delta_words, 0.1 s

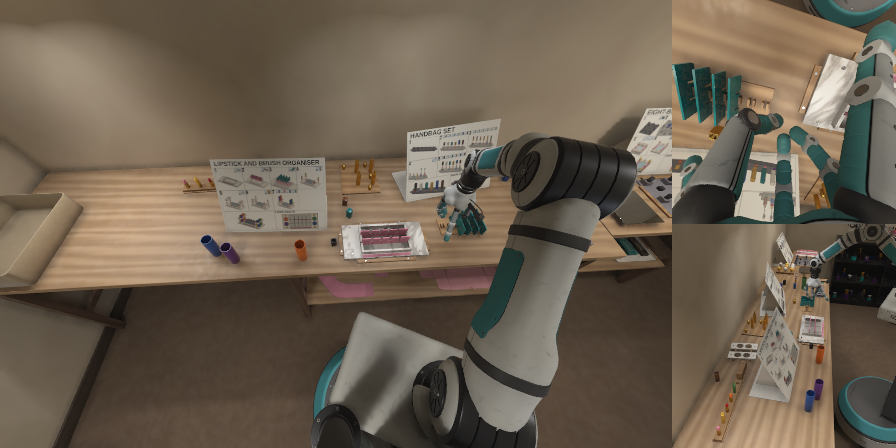R 417 742 533, 0 100 0, -81 0 59, 14, tips 0 -15 146, 111 -36 131, 9 12 147, -9 12 147, -112 -36 129. Base. Camera 1676, 0 83 55, 100 0 0

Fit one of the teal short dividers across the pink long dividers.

R right 64 up 1 away 15 ccw 13t500500500i504499496m501500500r499501501l500500500 B500500500
